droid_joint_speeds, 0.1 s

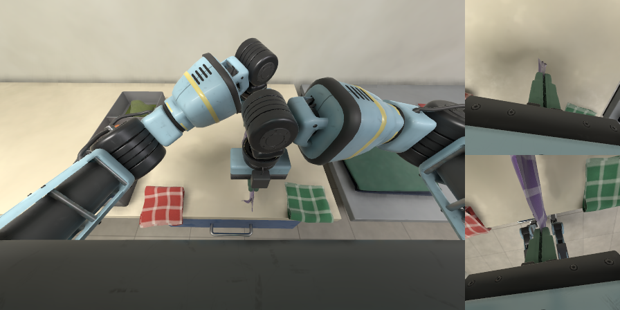R joints 102 23 -81 123 85 -99 98, 346 -54 971, -1 0 -100, 0 -100 0, 2. L joints 93 -5 -60 66 49 -104 58, 569 -50 972, 18 1 -98, 1 -100 -1, 2. Torso joints 447. Base. Head 0 54. Camera 161 -3 1352, 59 0 -81, 0 -100 0

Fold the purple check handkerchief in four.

[0.00, 0.05, 0.01, 0.09, 0.00, 0.00, 0.04, 1.00, 0.00, -0.03, -0.01, 0.04, -0.01, -0.03, 0.05, 1.00, 0.000, 0.006, 0.006, 0.00, 0.00, 0.00]
